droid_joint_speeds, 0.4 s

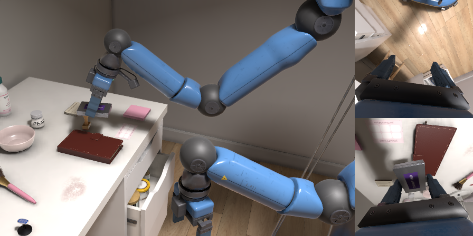R joints 31 38 89 0 -106 0, 600 -524 117, 30 -17 -94, 51 86 0, 66. L joints -30 31 84 0 -115 30, 531 -45 17, 0 0 -100, 0 100 0, 94. Torso joints 532. Camera 889 472 700, -43 -74 -51, -88 47 6

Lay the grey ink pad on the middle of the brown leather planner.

[-0.30, -0.07, -0.17, -0.30, 0.18, 0.73, 0.34, 0.00, 0.00, 0.00, 0.00, 0.00, 0.00, 0.00, 0.000]
